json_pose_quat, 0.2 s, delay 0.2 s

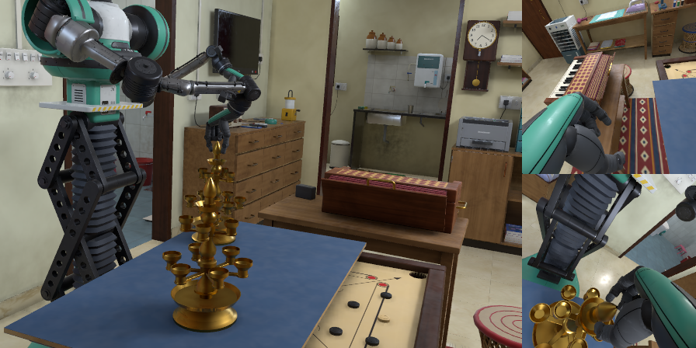R 368 96 331, 1 0 -100, -97 24 -1, 20, tips 15 22 125, 15 71 125, 7 44 74, -10 40 66, -22 39 59. L 279 462 461, 16 -33 -93, -91 -42 0, 28, tips 15 -17 124, 15 -76 126, 7 -43 74, -10 -40 66, -22 -39 60. Base. Camera 1073 -1378 581, -34 92 -20, 93 36 6
{"right": {"position": [0.368, 0.096, 0.331], "rotation": [0.001, -0.616, 0.788, -0.003], "gripper": 0.020, "thumb": [0.015, 0.022, 0.125], "index": [0.015, 0.071, 0.125], "middle": [0.007, 0.044, 0.074], "ring": [-0.010, 0.040, 0.066], "little": [-0.022, 0.039, 0.059]}, "left": {"position": [0.279, 0.462, 0.461], "rotation": [0.097, 0.829, -0.528, 0.157], "gripper": 0.028, "thumb": [0.015, -0.017, 0.124], "index": [0.015, -0.076, 0.126], "middle": [0.007, -0.043, 0.074], "ring": [-0.010, -0.040, 0.066], "little": [-0.022, -0.039, 0.060]}, "base": [0.000, 0.000, 0.000]}

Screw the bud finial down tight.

{"right": {"position": [0.368, 0.096, 0.332], "rotation": [0.001, -0.614, 0.789, -0.005], "gripper": 0.012, "thumb": [0.015, 0.028, 0.125], "index": [0.015, 0.066, 0.125], "little": [-0.021, 0.039, 0.059]}, "left": {"gripper": 0.029, "index": [0.015, -0.076, 0.125], "middle": [0.007, -0.044, 0.073], "little": [-0.021, -0.039, 0.059]}}
